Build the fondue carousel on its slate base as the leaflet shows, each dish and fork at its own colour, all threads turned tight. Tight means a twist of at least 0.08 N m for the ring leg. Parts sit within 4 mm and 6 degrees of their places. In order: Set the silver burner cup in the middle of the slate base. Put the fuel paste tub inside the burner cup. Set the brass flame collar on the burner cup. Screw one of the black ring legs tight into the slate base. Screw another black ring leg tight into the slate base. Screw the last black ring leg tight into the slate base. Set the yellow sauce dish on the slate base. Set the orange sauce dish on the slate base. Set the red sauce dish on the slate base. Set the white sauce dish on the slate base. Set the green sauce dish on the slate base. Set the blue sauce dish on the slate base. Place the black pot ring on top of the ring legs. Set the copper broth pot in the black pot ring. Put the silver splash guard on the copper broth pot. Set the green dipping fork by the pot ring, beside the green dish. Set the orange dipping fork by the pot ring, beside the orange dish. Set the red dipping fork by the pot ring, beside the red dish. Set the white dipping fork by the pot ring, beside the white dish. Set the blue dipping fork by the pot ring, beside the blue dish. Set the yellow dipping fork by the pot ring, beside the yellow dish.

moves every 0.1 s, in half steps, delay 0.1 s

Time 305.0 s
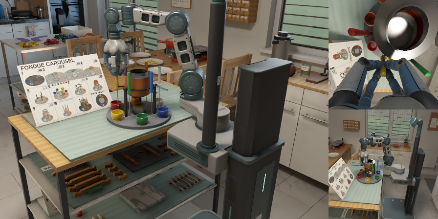C523 R443605619500600500491500400011t500484657i515500658m500514658r485500658e514545605

Rt500497500
Ri503500500m500504500r497500500
R500494500t500499501
R499486498
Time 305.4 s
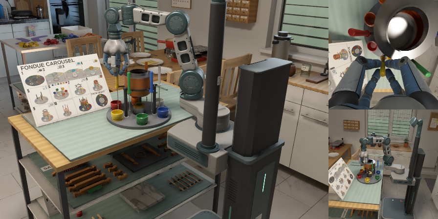C523 R443605619500600500491500400018t500481657i519500657m500518657r482500657e514545605

R499472498
R500456500i501500500r499500500
R492442493t500488500i513500500m500512500r487500500
R481432480t500476500i524500500m500524500r476500500
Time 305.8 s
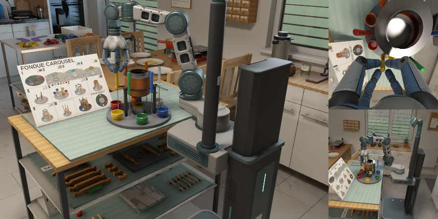C523 R443600618500600500491500400021t500480657i520500657m500520658r480500657e514545604

R467434460t500479500i523500500m500523500r477500500
R453442440t500486500
R449454436
R452462443
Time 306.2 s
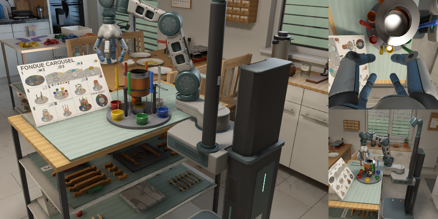C523 R437586611500600500491500400066t500458657i542500657m500542658r458500657e504546601

R464472458
R477484471
R487494482
R493498490
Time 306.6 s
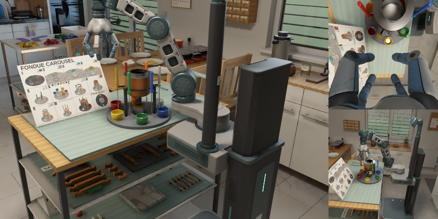C523 R430580602500600500491500400070t500456658i545500657m500545658r456500657e493549596

R496500495
hold
hold
hold
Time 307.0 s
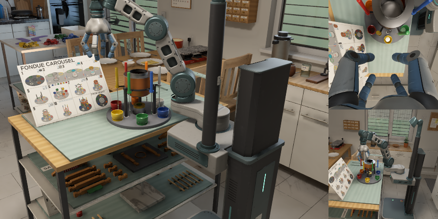C523 R428580601500600500491500400070t500456658i545500657m500545658r455500657e492550595

hold
hold
hold
hold
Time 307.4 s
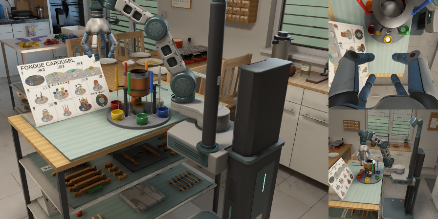C523 R428580601500600500491500400070t500456658i545500657m500545658r455500657e492550595

hold
hold
hold
hold
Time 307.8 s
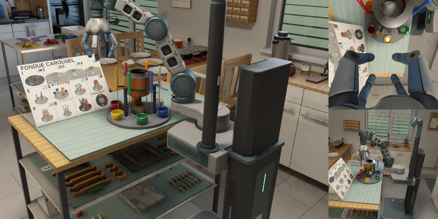C523 R428580601500600500491500400070t500456658i545500657m500545658r455500657e492550595

done
